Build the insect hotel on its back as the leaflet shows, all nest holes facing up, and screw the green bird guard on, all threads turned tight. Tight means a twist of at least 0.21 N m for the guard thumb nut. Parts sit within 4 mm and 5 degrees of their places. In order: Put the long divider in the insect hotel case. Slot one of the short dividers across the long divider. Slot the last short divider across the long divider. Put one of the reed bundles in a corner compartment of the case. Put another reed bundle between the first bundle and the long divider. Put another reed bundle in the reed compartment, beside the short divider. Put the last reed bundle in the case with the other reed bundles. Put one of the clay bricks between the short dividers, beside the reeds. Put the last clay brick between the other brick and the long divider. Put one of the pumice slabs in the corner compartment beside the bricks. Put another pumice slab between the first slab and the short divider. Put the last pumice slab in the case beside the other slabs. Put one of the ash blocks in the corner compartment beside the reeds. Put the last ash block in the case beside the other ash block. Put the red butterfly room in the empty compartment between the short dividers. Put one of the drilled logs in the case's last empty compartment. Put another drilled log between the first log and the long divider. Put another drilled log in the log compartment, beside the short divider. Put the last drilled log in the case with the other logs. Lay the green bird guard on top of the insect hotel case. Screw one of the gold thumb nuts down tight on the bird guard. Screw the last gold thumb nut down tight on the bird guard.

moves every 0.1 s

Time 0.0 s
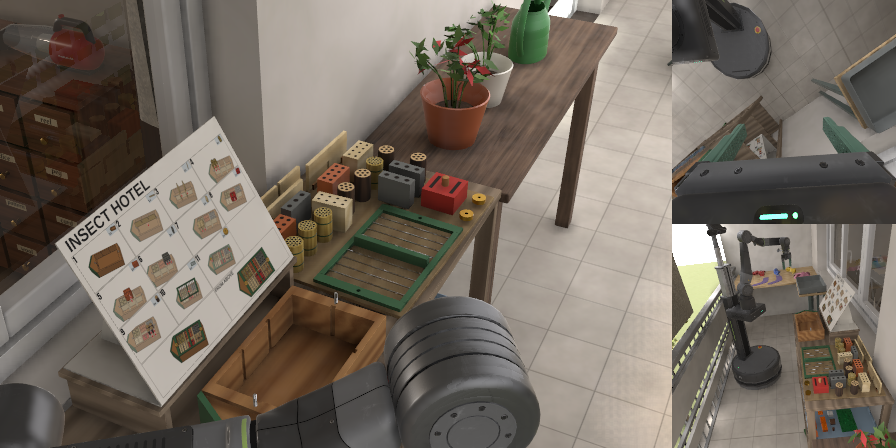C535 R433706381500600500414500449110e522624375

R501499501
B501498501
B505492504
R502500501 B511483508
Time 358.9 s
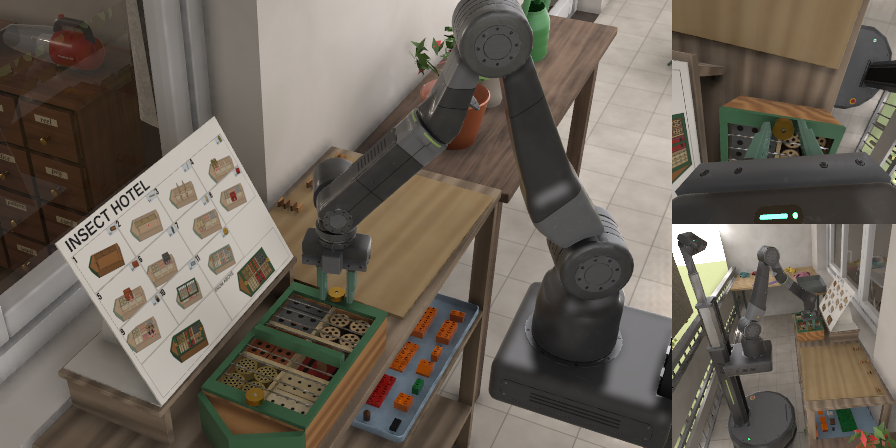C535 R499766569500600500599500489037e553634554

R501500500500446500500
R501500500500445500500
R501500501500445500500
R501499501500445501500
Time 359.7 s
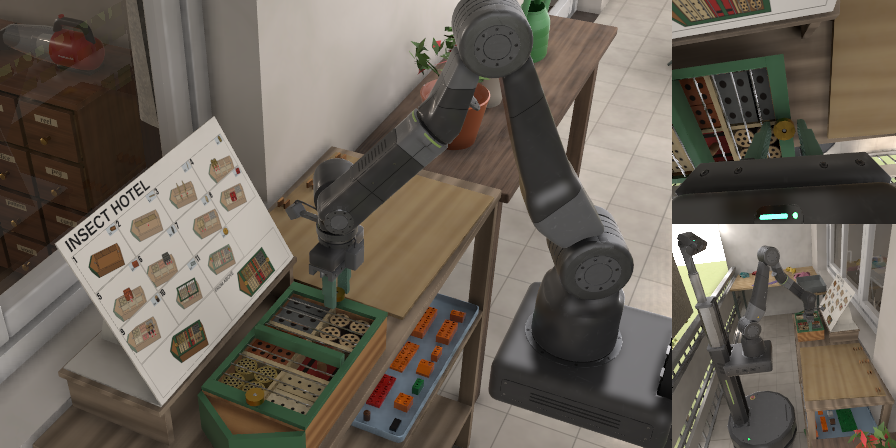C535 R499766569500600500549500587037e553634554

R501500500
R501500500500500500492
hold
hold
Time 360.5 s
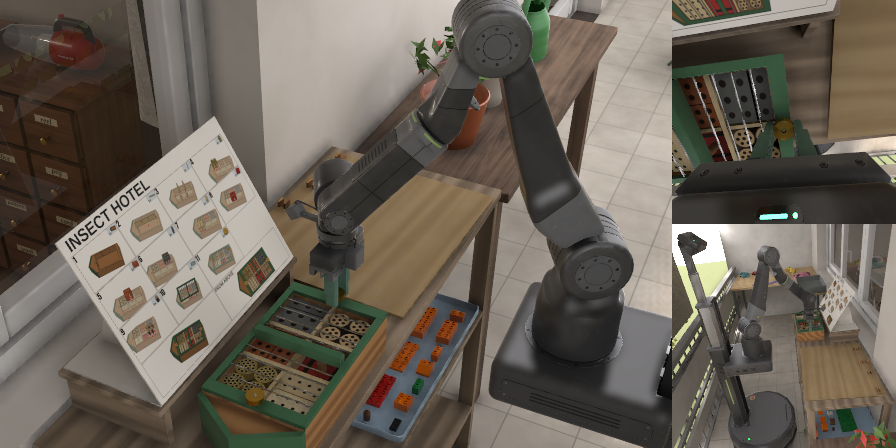C535 R499766569500600500549500587027e553634554

R500499500500522500500
R500499500500541500492
R500499500500549500500
R501499500500551500500
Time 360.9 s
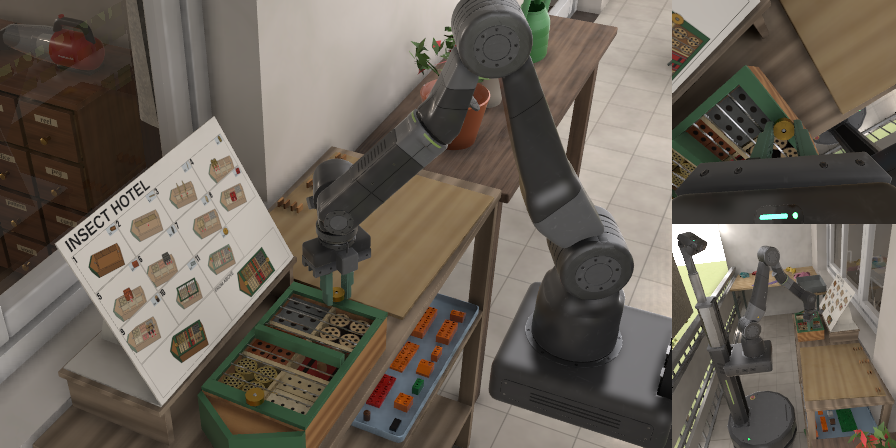C535 R499766569500600500590500543027e553634554

R501499500500551500500
R501499501500551500500
R501499501500552500500
R502499501500552500500
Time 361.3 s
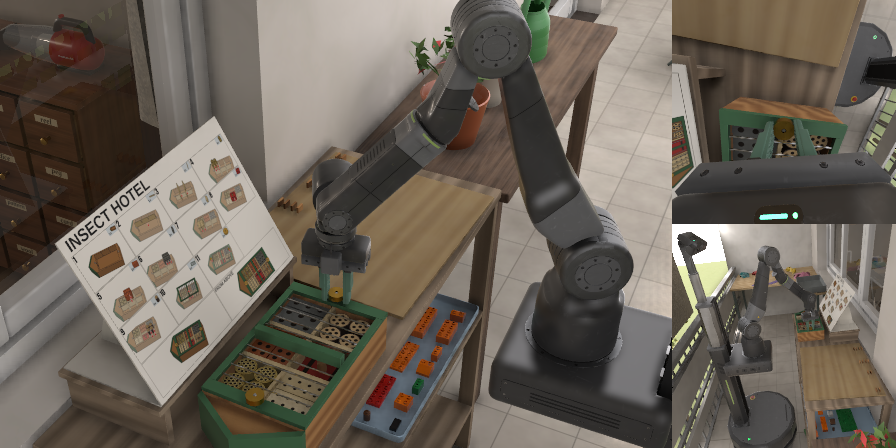C535 R499766569500600500594500466027e553634554

R502499500500551500500
R502499500500551500500
R502499500500551500500
R503499500500551500500
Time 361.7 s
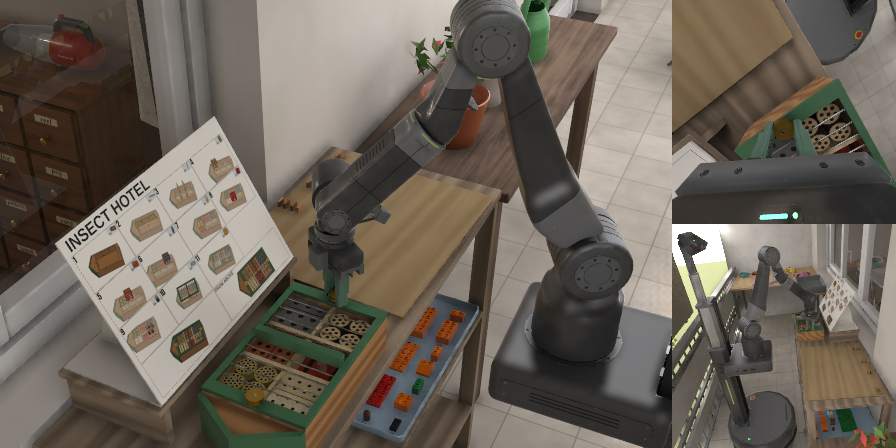C535 R498766569500600500543500410027e553634554

R503499500500552500500
R503499500500552500500
R503499500500551500500
R503499499500551500500
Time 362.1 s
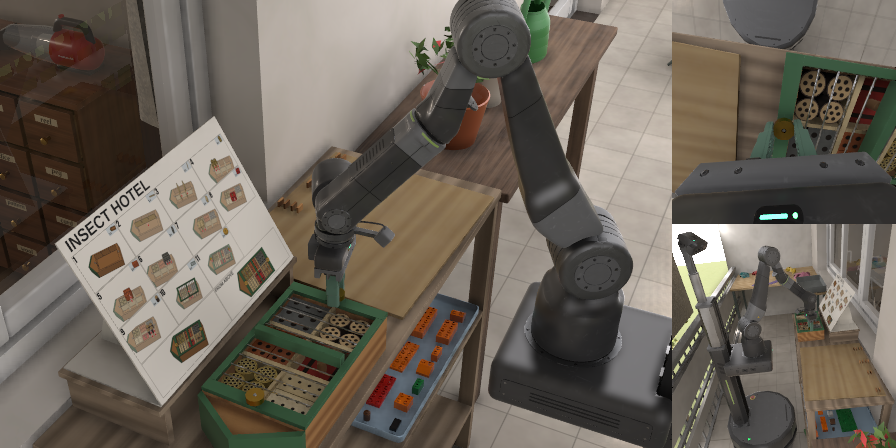C535 R498766569500600500467500406027e553634555

R503499499500551500500
R503499499500551500500
R502499499500552500500
R502499499500552500500
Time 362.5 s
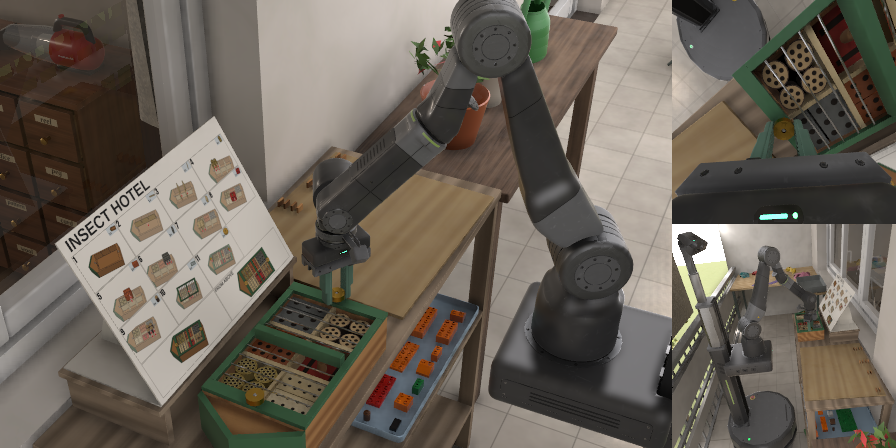C535 R499766569500600500414500448027e553634555

R502499498500551500500
R502499498500551500500
R502499498500551500500
R501499498500551500500
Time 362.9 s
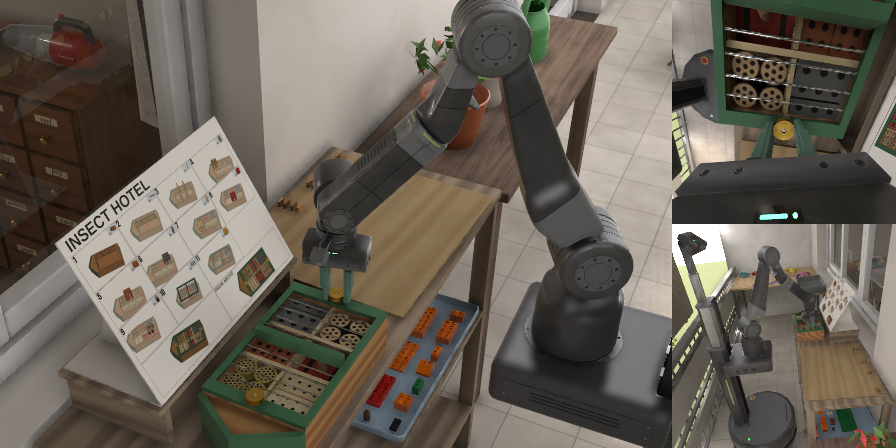C535 R499766570500600500406500533027e553634555

R501499498500551500500
R501499498500551500500
R500499498500552500500
R500499498500548500500
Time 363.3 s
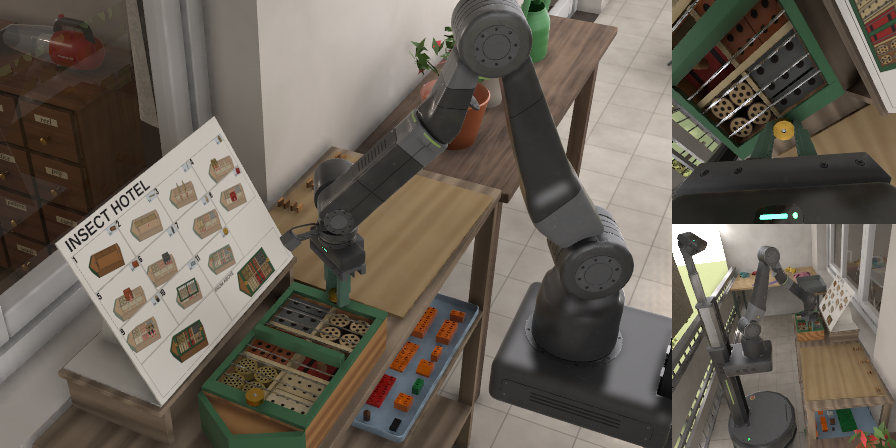C535 R499766569500600500456500590027e553634554

R500498499500529500500
R500498499500510500500
hold
hold
R500498499500499500510
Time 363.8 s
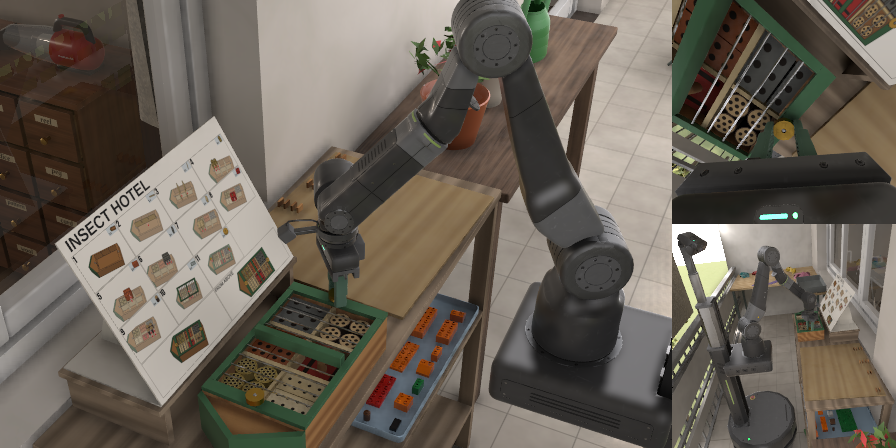C535 R499766569500600500473500596027e553634554

hold
hold
hold
R501500500500496500500
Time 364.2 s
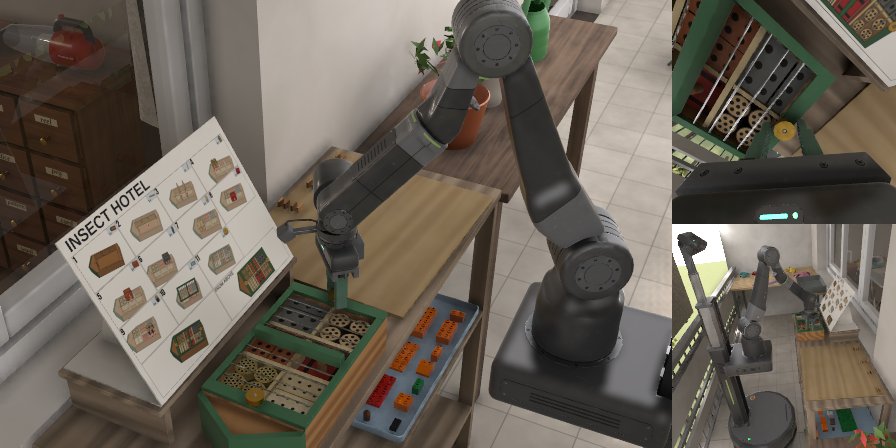C535 R499766569500600500472500596037e553634554

R501500500500477500500
R501500500500456500500
R501499500500447500500
R501499500500445500500
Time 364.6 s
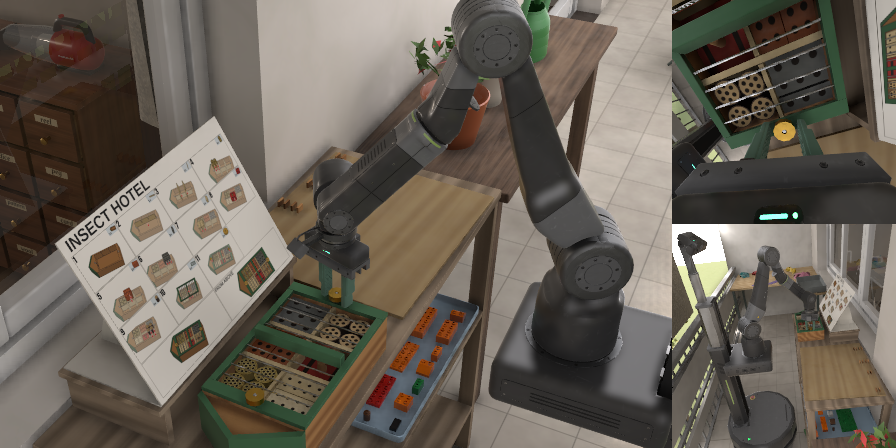C535 R499766569500600500426500567037e553634554

R501499500500445500500
R501500500500445500500
R501500500500445500500
R501500500500446500500
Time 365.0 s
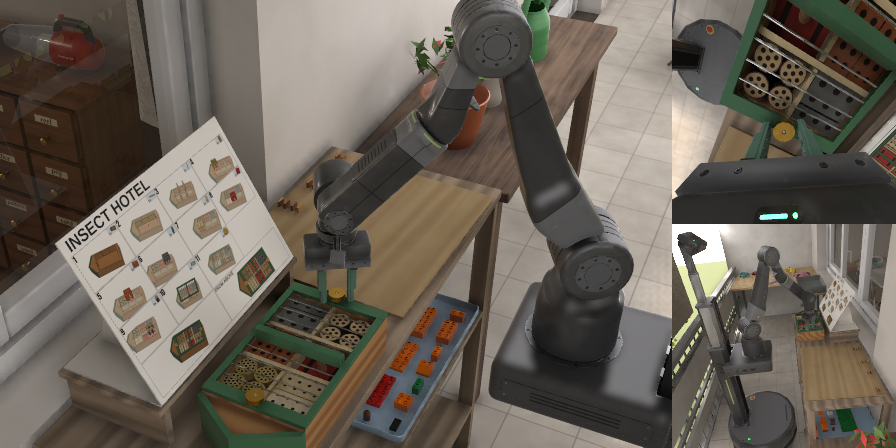C535 R499766569500600500401500489037e553634554

R501499501500446500500
R501499501500445500500
R501499500500445499500
R501499500500445499500
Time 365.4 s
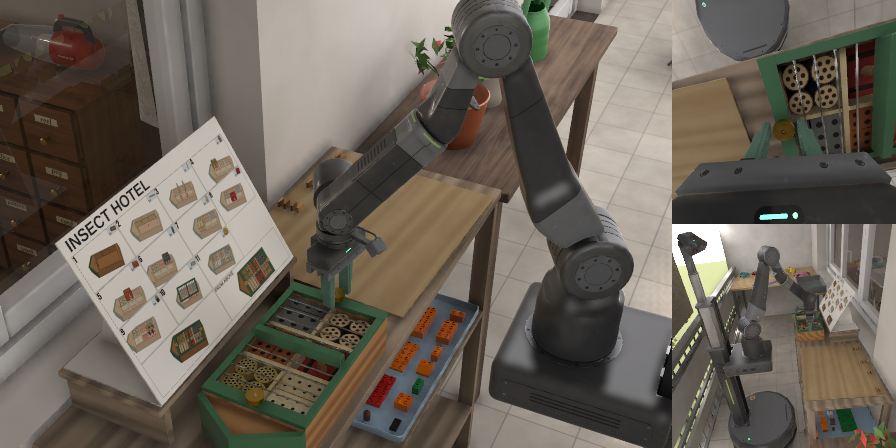C535 R499766569501600500450500413037e553634554

R501500500500445500500
R501500500500446500500
R501499500500446500500
R501499500500445500500
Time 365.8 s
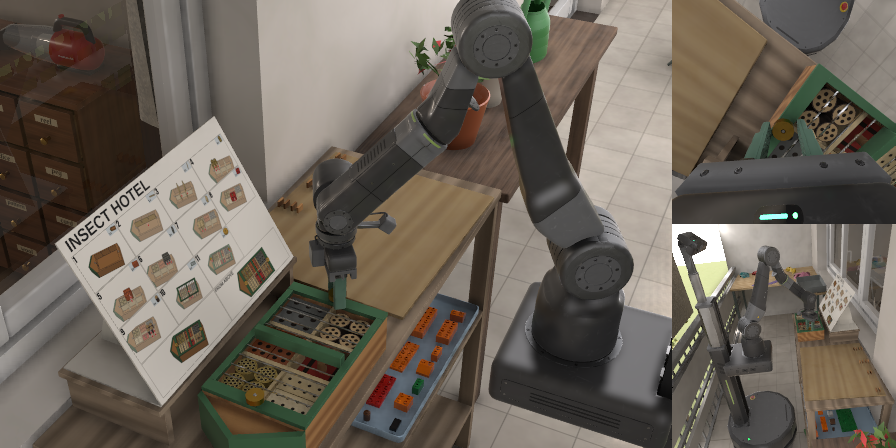C535 R499766569500600500531500405037e553634554

R501499500500445500500
R501500500500445500500
R501500501500445500500
R501499501500446500500
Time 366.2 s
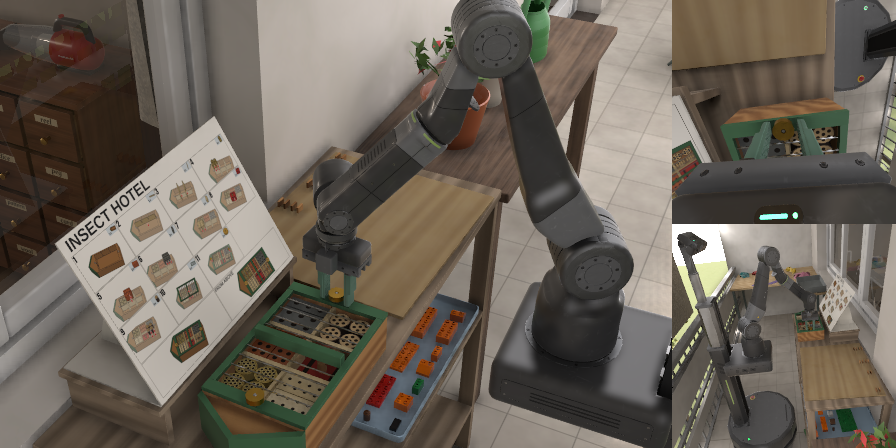C535 R499766569500600500587500450037e553634554

R501499500500446500500
R501499500500445500500
R501500500500445500500
R501500500500445500500
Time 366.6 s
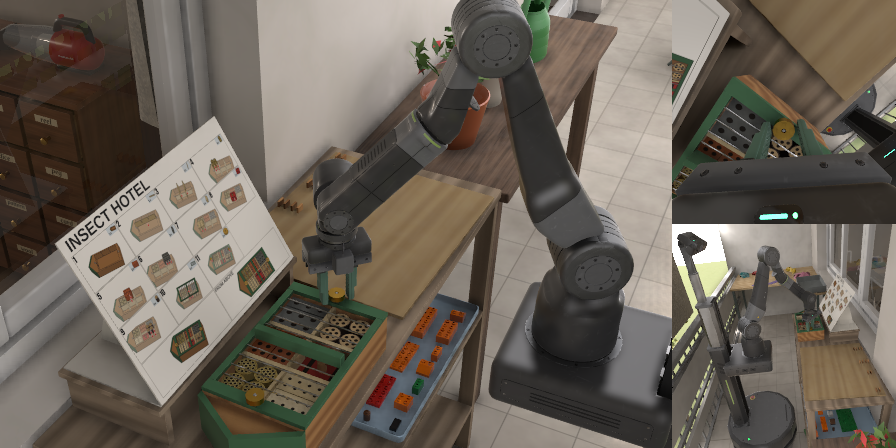C535 R499766569500600500591500541037e553634554

R501499500500445500500
R501499500500449500500
R501500500500466500500
R501500500500484500500
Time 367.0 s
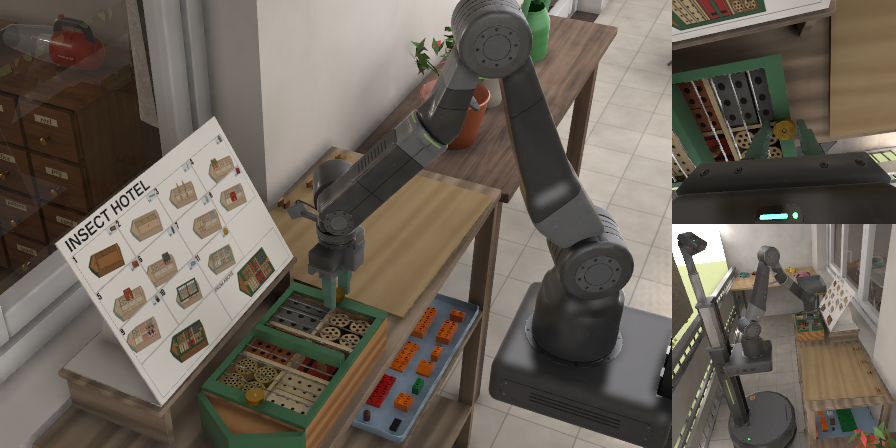C535 R499766569500600501550499586037e553634554

hold
hold
R501500501500500501492
hold
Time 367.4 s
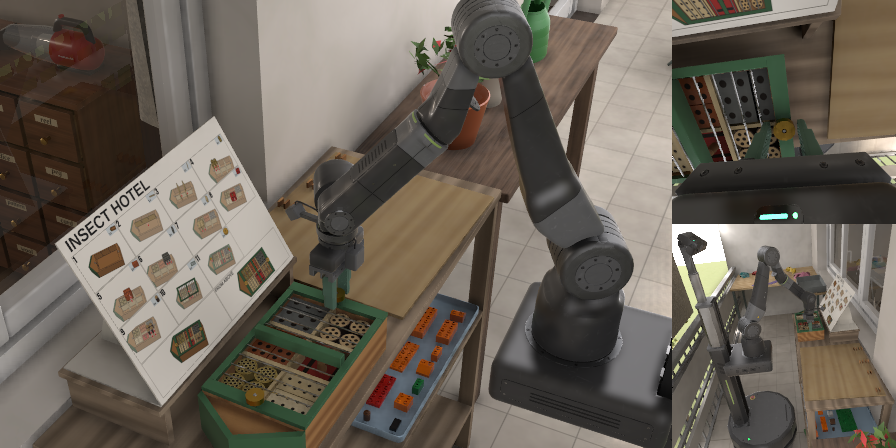C535 R499766569500600501548500588037e553634554

R501499500
hold
hold
R501500500500500500492
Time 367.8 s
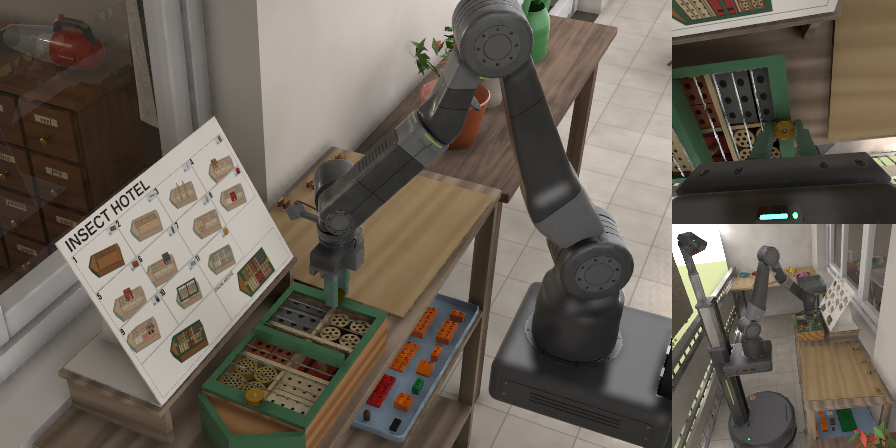C535 R499766569500600501548500588027e553634554

hold
hold
R500500500499504500500
R500500500499522500492
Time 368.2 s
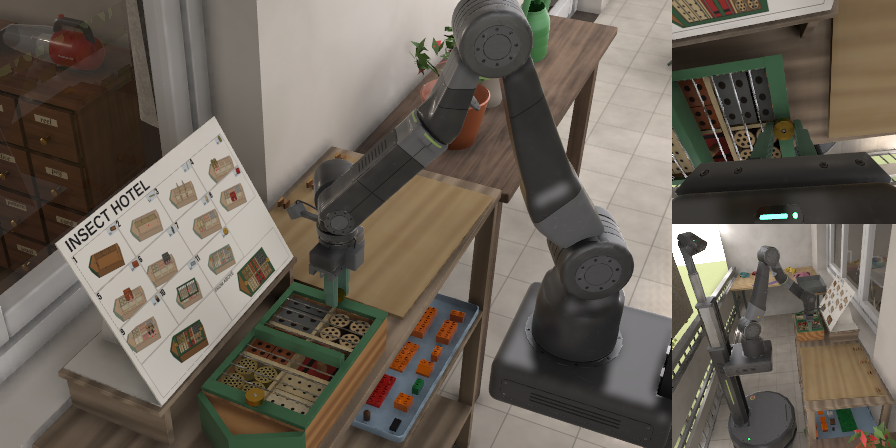C535 R499766569500600500550500586027e553634554

R500500500500541500500
R501500500500550500500
R501500500500551500500
R501500500500551500500
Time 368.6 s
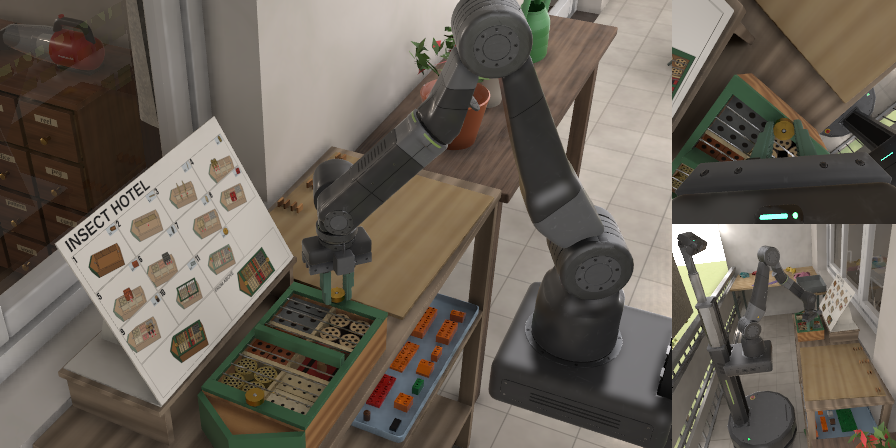C535 R499766569500600500597500525027e553634554

R501499500500551500500
R501499500500551500500
R501499500500552500500
R501499500500552500500
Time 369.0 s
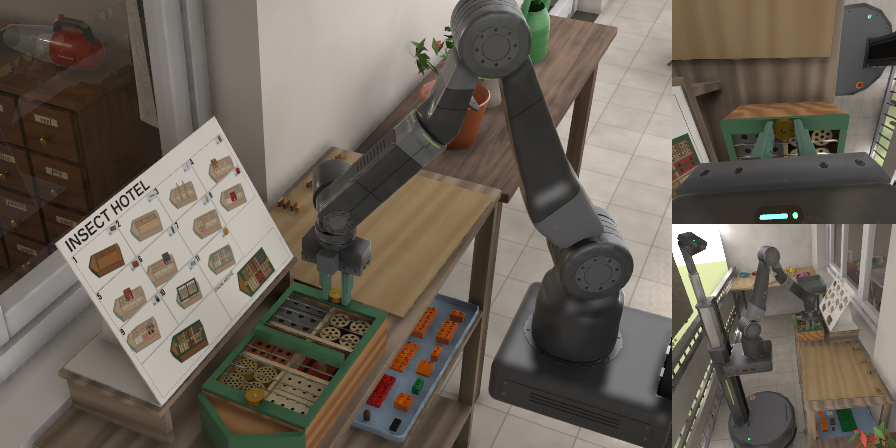C535 R499766569500600500586500449027e553634554

R502499500500551500500
R502499500500551500500
R502499500500551500500
R502499500500552500500
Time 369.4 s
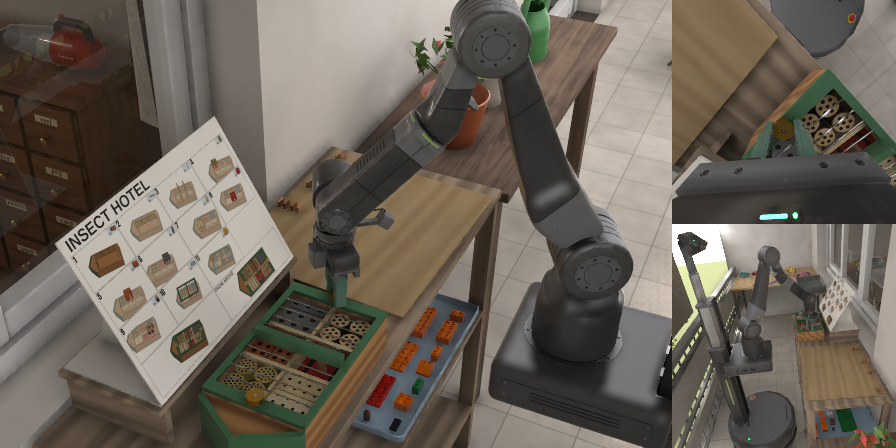C535 R499766569500600500534500406027e553634554

R502499500500552500500
R502499500500551500500
R502499500500551500500
R502499499500551500500
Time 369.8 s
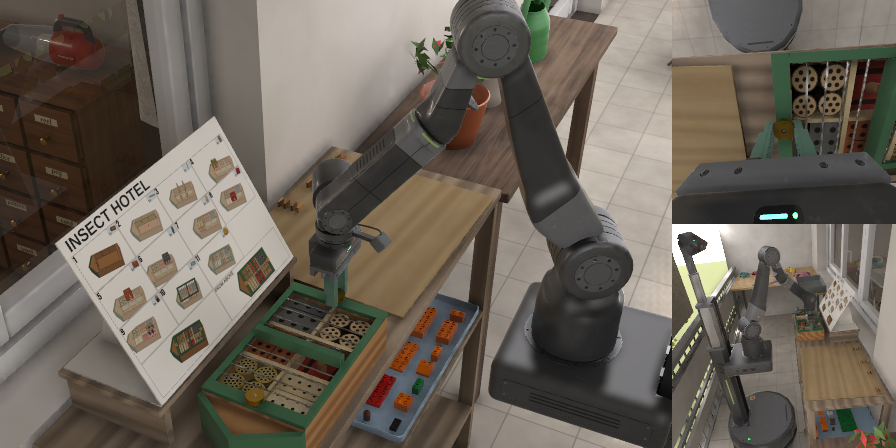C535 R499766569500600500449500414027e553634555

R502499499500551500500
R502499499500552500500
R502499499500552500500
R502499499500551500500
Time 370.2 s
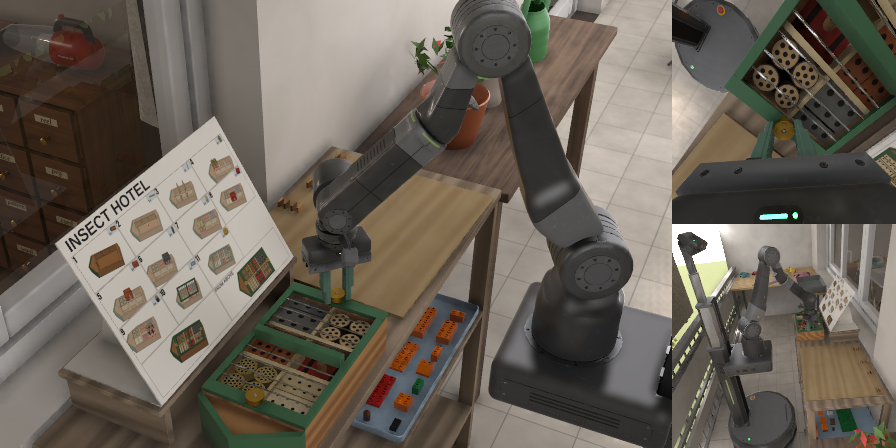C535 R499766569500600500403500476027e553634555

R502499499500551500500
R501499499500551500500
R501499499500551500500
R501499499500552500500
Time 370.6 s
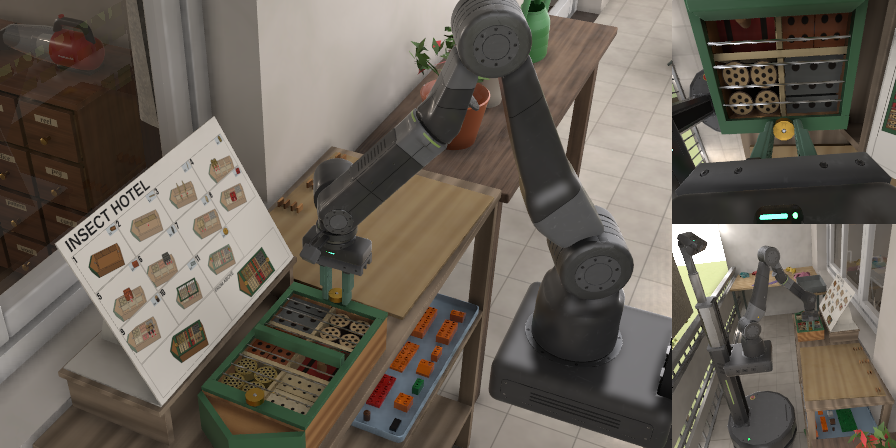C535 R499766569500600500414500551027e553634555

R501499499500552500500
R501499499500551500500
R501499499500547500500
R500499499500529500500
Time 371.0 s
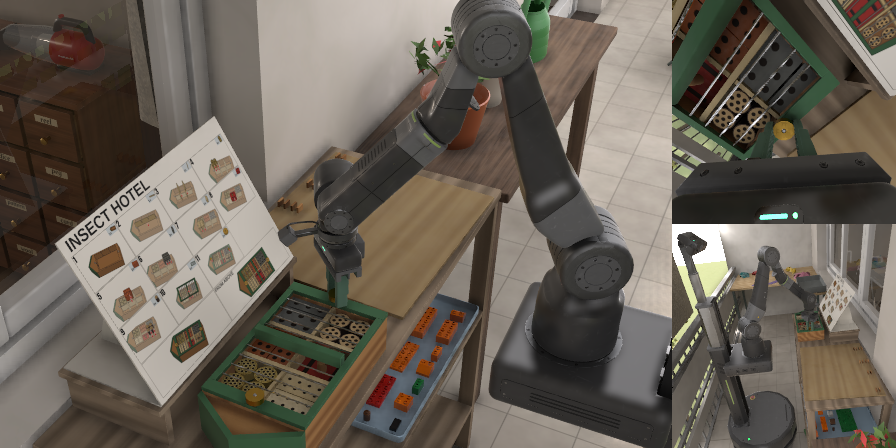C535 R499766569500600500469500595027e553634554

R500499499500510500500
R500499499500502500500
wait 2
R500499499500499500510
hold
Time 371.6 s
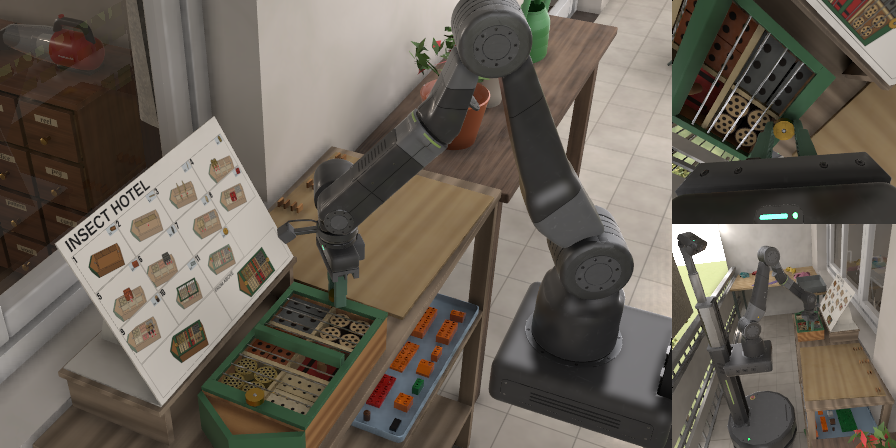C535 R499766569500600500473500596027e553634554

hold
hold
R501499500
hold
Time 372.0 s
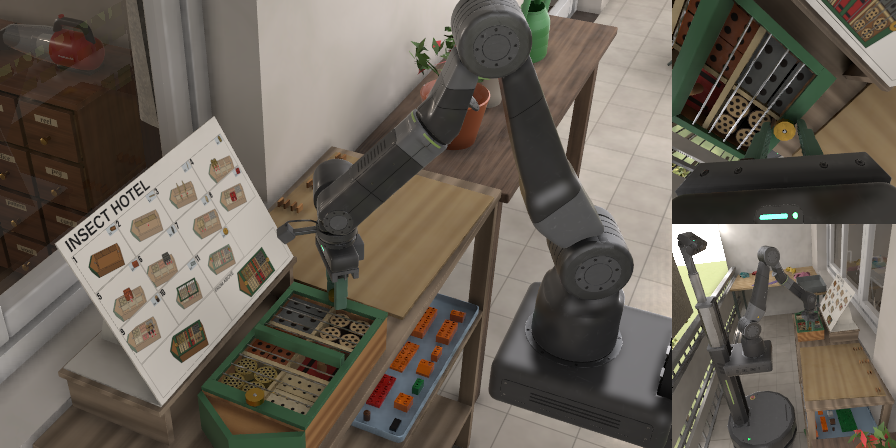C535 R499766569500600500473500596037e553634554

R501499500500496500500
R501499500500477500500
R501500500500456500500
R501500500500447500500
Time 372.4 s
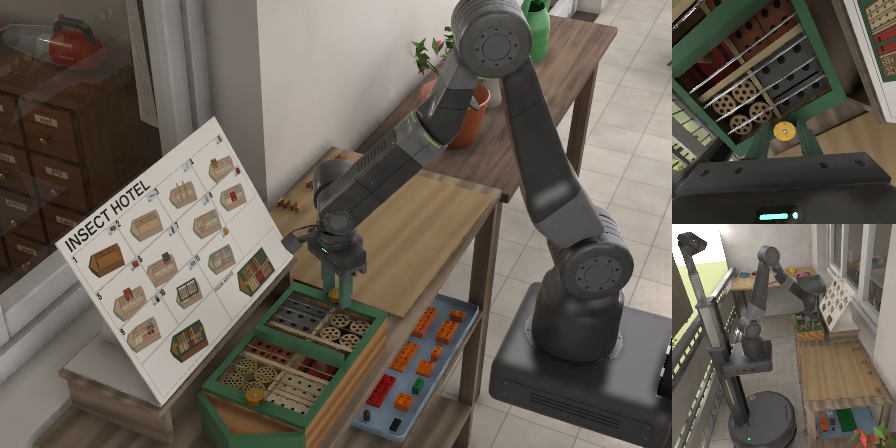C535 R499766569500600500441500581037e553634554

R501499500500445500500
R501499500500445500500
R501500501500446500500
R501500501500446500500
